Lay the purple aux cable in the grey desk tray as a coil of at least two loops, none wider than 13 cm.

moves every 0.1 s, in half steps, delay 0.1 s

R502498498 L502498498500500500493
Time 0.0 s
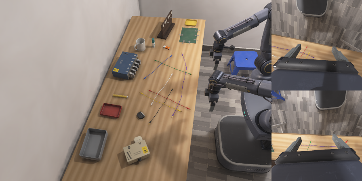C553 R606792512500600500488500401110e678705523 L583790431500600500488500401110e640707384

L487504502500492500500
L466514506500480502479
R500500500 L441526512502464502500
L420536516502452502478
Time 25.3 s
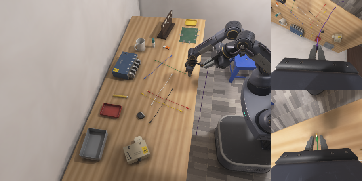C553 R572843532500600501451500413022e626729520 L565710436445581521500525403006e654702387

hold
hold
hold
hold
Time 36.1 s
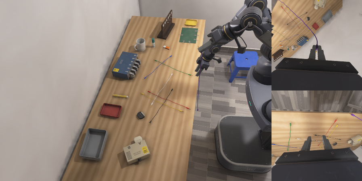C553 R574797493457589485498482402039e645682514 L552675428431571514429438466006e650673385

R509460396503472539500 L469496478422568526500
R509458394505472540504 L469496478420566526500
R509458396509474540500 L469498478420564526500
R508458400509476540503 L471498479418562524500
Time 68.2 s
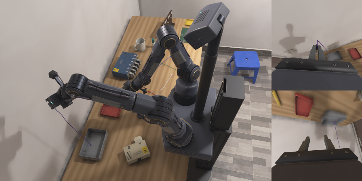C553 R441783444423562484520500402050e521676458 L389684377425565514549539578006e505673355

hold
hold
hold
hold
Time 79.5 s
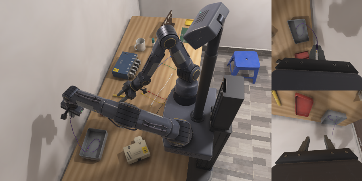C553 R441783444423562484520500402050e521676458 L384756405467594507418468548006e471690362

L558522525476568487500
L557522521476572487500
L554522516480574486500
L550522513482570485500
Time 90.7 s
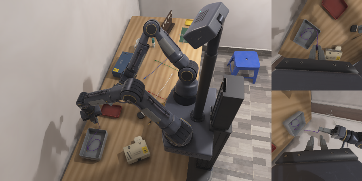C553 R430776430439537430506414450020e505694503 L408783403499600500598501520006e476688386

R527518529569500521500 L492524456500582500500
R529518530572500519500 L489522457502584500500
R528516527570500519500 L488520457502582500500
R527514529569500521500e533452384 L485516459500584500500
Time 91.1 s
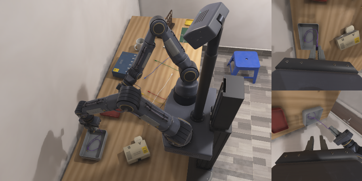C553 R434780436433556451515445418020e512685491 L406787395499600501594501467006e473689379

R527514531569500521500e530466379 L481514460500586500500
R525512531564500518500e528478381 L479514462500588500500
R518506524550500515500 L478514463500588500500
R511502516533502510500 L475512469500588502500
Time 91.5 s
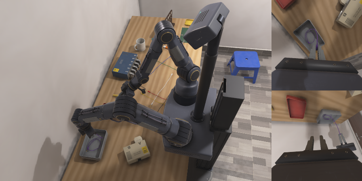C553 R440782442425563478520490403020e519677467 L401791386500600501557501418006e468693371

L476512473500586502500
L476514477500586500500
L475516483500582500500
L474520489500578500500
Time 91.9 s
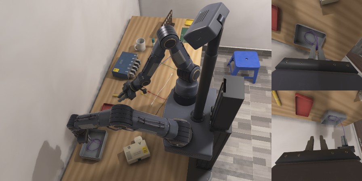C553 R440783444423563485520500402020e521676457 L396794381501600501498501400006e464698364

L475522493500574502500
L478524498500570502500
L477526504500568500500
L478526510500566500500
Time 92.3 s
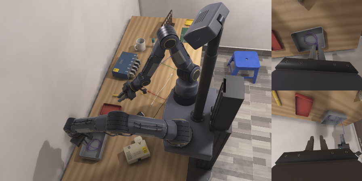C553 R440783444423563485519500402020e521676457 L390799379501600501448501415006e458704361

L479528513500566502500
L483526515500564502500
L487528518500566502500
L490528521500568502500
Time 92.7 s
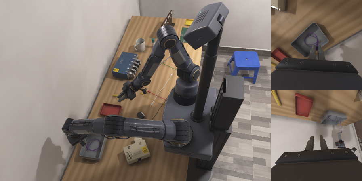C553 R440783444423563485519500402020e521676457 L385806383501600500411501455006e452714361

L494526519500568502500
L497524518500568502500
L501522518499570504500
L503522519499570504500
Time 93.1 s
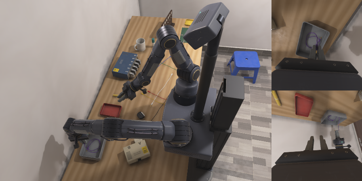C553 R440783444423563485520500402020e521676457 L384811386500600500400500497006e451718361

L504524521499570506500
L506524523499568506500
L506524523499568506500
L506526525497568506500
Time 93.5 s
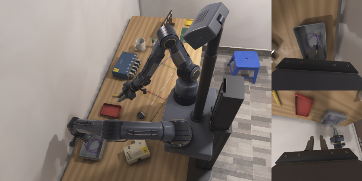C553 R440783444423563485520500402020e521676457 L384817390496600500412497547006e449720361

L503526527497568506500
L502528531497568506500e490526500
L501530529495570505500e490530500
L501530529495570507500
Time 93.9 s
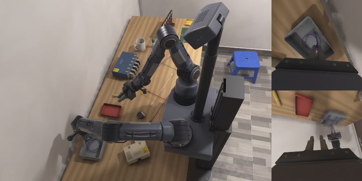C553 R440783444423563485519500402020e521676457 L385823396493600501445496584006e448724361

L501528529495570505500
L501526527495564503500
L500528522495556503500
L503526519495548503500
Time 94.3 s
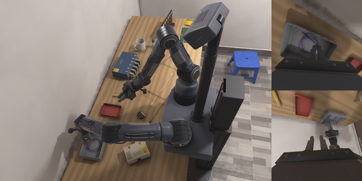C553 R440783444423563485519500402020e521676457 L384830402490599501496498600006e445732362

L506524511495540503500
L511520506496530501500
L514520501498526500500
L516518493498524500500
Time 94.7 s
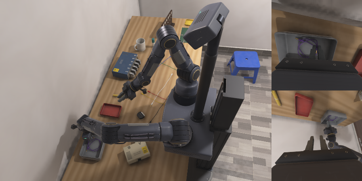C553 R440783444423563485520500402020e521676457 L385835404489599501519501598006e445734363

L519516487498522500500
L521512484496520497500
L522510482498516498500
L522510480498510498500
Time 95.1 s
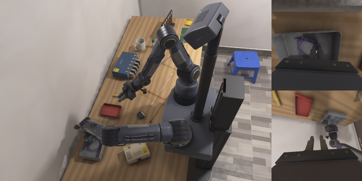C553 R440783444423563485520500402020e521676457 L390839401491600501535503593006e445735359

L520508481498504498500
L514506488498502498500
L509502496
hold
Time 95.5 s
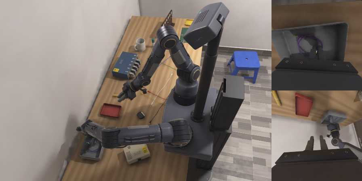C553 R440783444423563485519500402020e521676457 L392840398492600500538503593006e445734357

hold
L502500500
L502504500500500500511
hold
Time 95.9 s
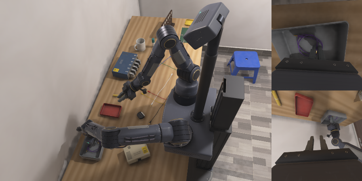C553 R440783444423563485519500402020e521676457 L392841398492600500538503593006e445735358

hold
hold
L502496500
L502486500
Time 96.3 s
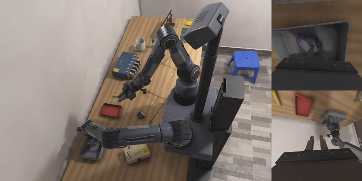C553 R440783444423563485520500402020e521676457 L392841398492600500538503593017e445735358

L502470500
L502448500
L502428500
L504414499
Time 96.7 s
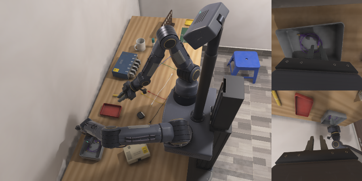C553 R440783444423563485520500402020e521676457 L392833398492600500538503593017e446731357

L509404498500498498508
L516400491501496496500
L521398484501494494519
L529400477499492492500
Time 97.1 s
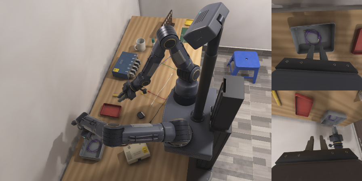C553 R440783444423563485520500402020e521676457 L395811395494600501535501594026e453715352

L535408474499490492518
L533422476499490492500
L528442479499492494500
L516470489
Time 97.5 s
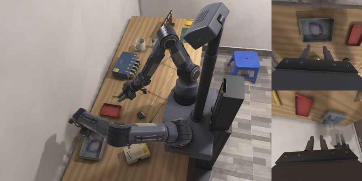C553 R440783444423563485520500402020e521676457 L400795391499600500530500595044e459707348

L507488495500498498500
hold
hold
hold
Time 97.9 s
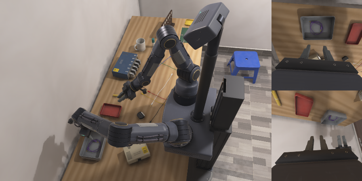C553 R440783444423563485519500402020e521676457 L402793390500600500528500596044e461705347

hold
hold
hold
hold
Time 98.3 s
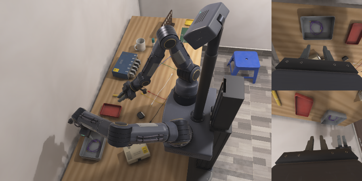C553 R440783444423563485520500402020e521676457 L402793390500600500528500596044e461705347

hold
hold
hold
hold
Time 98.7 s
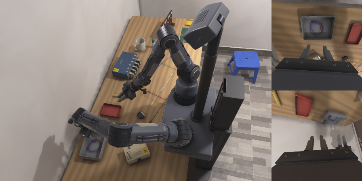C553 R440783444423563485520500402020e521676457 L402793390500600500528500596044e461705347

done
